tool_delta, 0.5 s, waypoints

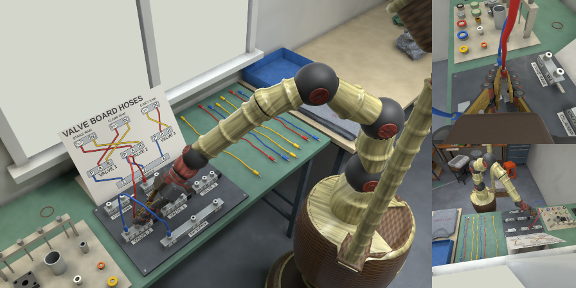R -253 965 671, -67 66 -34, -47 -1 88, 12. Base. Camera 1049, 0 69 72, 100 1 0

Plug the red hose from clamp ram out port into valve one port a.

R487499509500499500488 B500500500
